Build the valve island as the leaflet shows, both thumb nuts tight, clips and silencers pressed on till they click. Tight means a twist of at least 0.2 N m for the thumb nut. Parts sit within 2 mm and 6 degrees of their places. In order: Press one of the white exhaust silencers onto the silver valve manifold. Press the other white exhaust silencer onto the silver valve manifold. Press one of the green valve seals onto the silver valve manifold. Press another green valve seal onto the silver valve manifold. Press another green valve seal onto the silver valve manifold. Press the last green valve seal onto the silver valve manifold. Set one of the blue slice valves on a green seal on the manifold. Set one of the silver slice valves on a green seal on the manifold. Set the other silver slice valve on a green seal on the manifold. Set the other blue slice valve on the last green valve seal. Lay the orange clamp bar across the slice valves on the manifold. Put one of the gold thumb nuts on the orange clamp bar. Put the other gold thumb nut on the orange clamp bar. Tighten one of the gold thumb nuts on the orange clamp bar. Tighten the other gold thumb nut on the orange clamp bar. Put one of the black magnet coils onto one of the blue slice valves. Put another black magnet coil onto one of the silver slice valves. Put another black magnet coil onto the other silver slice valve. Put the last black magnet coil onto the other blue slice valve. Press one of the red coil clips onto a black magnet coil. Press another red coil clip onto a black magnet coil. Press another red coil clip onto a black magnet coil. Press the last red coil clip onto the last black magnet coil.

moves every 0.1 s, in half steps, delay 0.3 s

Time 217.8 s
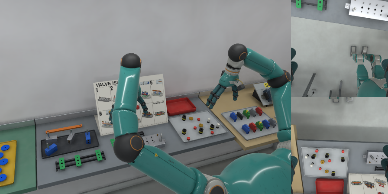C535 R595653473499600500410499457126t500425646i512574647m488574647e659631490 L493658446501600501590499543126t500575645i512426647m488426647e495635380

hold
B501501500
B505505498
B509511497
B514517495
B518522494
B522526493
B524529492
B527532491
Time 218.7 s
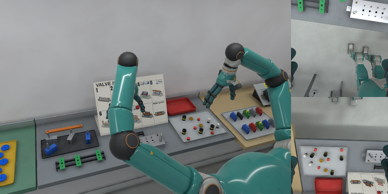C535 R591653474499600500409499458126t500425646i512574647m488574647e655631491 L489657448500600501590500543126t500575645i512426647m488426647e490635382

B529534490
B530536490
B530536490
B530536490
B529534490
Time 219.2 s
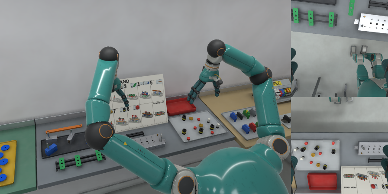C535 R573653480499600500408499461126t500425646i512574647m488574647e638631496 L470657458500600501592499540126t500575645i512426647m488426647e470635392

B527532491
B525529492
B522526493
B518522494
B514517495
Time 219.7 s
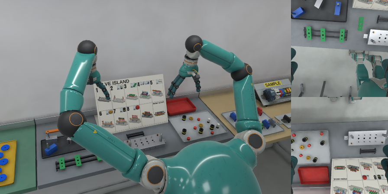C535 R553653489499600500407499464126t500425646i512574647m488574647e618631501 L448658470501600500593499536126t500575645i512426647m488426647e446635404

B510511497
B505506498
hold
hold
hold
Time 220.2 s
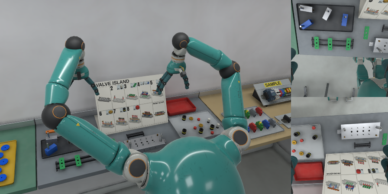C535 R541653494499600500406499466126t500425646i512574647m488574647e607631505 L436658477501600500594499534126t500575645i512426647m488426647e433635411

hold
hold
R513514509t500508500i500492500m500492500e522500500
R531528520t500512500i500488500m500488500e544504502
R549546531t500511500i500489500m500489500e564520510
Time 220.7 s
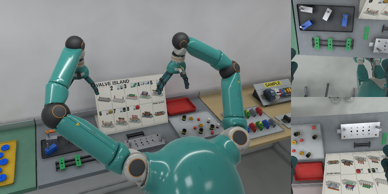C535 R541653494499600500406499466126t500425646i512574647m488574647e607631505 L437658477501600500594499534126t500575645i512426647m488426647e433635412

R564562543t500508499i500490499m500490499e579538517
R574572550499500502500t500507500i500489500m500489500e588550517
R579576552t500506500i500489500m500489500e593556510
R581578553t500506500i500488500m500488500e591556500
R581578553t500507500i500489500m500489500e589552491
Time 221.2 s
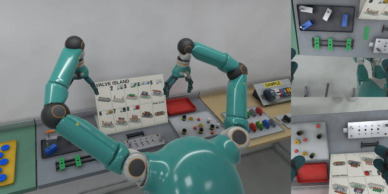C535 R551663500499600501406499466104t500438646i512560647m488560647e620635507 L436658477501600501594499534126t500575645i512426647m488426647e433635412

R582578551498500499500t500508500i500489500m500489500e584550483
R582578551t500508500i500488500m500488500e582544474
R581580553499498502500t500509500i500488500m500488500
R581578553t500509500i500488500m500488500
R581578553500500500500t500509500i500488500m500488500
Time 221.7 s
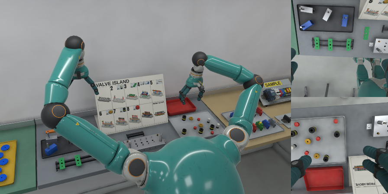C535 R572684515498600500406498466077t500449646i512542647m488542647e644650506 L436658477501600501594499534126t500575645i512426647m488426647e433635412

R581578553t500511500i500494500m500494500
R581580553500500500500t500512500i500495500m500495500
R579578552t500512500
R575572551t500503499i500496499m500496499
R566564543500500500500t500512496i500489497m500489497
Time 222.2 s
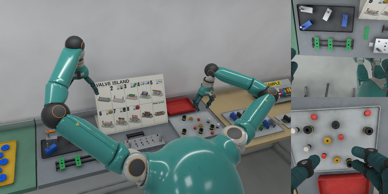C535 R594706530497600499406497465046t500463646i512525647m488525647e662660497 L436658477501600501594499534126t500575645i512426647m488426647e433635412

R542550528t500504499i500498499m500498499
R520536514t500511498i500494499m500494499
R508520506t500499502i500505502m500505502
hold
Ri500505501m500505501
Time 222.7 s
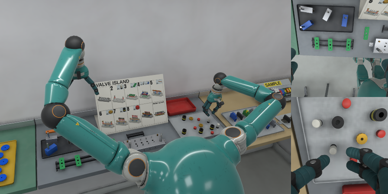C535 R612724542497600498406496465023t500478644i512517645m488517645e669664491 L437658477501600501594499534126t500575645i512426647m488426647e433635412

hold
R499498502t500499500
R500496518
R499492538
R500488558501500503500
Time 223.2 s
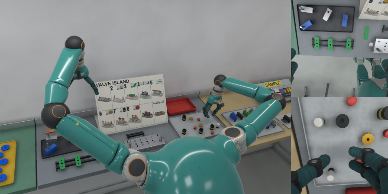C535 R613727543497600499406497465028t500477646i512522647m488522647e669665491 L436658477501600500594499534126t500575645i512426647m488426647e433635412

R502486568
R503498553
R500510531
R500512513
hold
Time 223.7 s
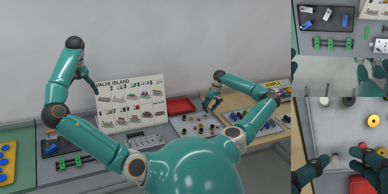C535 R614724554496600499406495465029t500477646i512522647m488522647e664666497 L436658477501600500594499534126t500575645i512426647m488426647e433635412

hold
R500500500
R499502502
R500512504
R502526505
R504536506503498499500
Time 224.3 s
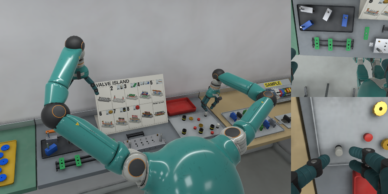C535 R614726559496600499406496465029t500477646i512522647m488522647e662668500 L436658477501600500594499534126t500575645i512426647m488426647e433635412

R502538505
R499534502500500500500e496502504
R499526502
R499512502
hold
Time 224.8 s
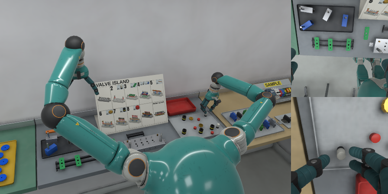C535 R614733560496600500407497464029t500477646i512522647m488522647e662670500 L436658477501600500594499534126t500575645i512426647m488426647e433635412

hold
hold
R500502500t500505500i500495500m500495500
hold
Rt500505500i500495500m500495500
Rt500505500i500495500m500495500
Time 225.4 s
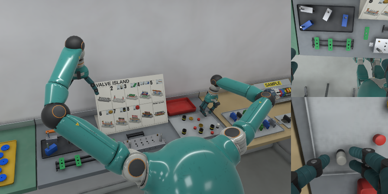C535 R614736560496600500407496465029t500477646i512522647m488522647e662670501 L436658477501600500594499534126t500575645i512426647m488426647e433635412

Rt500505500i500495500m500495500
Rt500505500i500495500m500495500
Rt500505500i500495500m500495500
Rt500505500i500495500m500494500
Rt500500499i500495500m500500499
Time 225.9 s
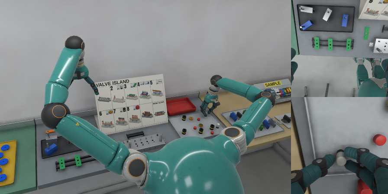C535 R614736560496600500407496465012t500485646i512514647m488514647e662670501 L436658477501600500594499534126t500575645i512426647m488426647e433635412

Rt500499499i500494500m500500499
Rt500505498i500498499m500495498
R500498500t500509497i500496497m500492498
R500484500t500511497i500495497m500491498
R500468500t500509497i500494497
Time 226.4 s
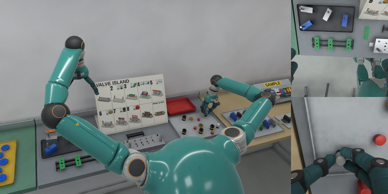C535 R614736560496600500407496465008t500486646i512508647m488513647e662670501 L436658477501600500594499534126t500575645i512426647m488426647e433635412

R500464500m500491497
R500470500
R500484500i500495498
hold
hold
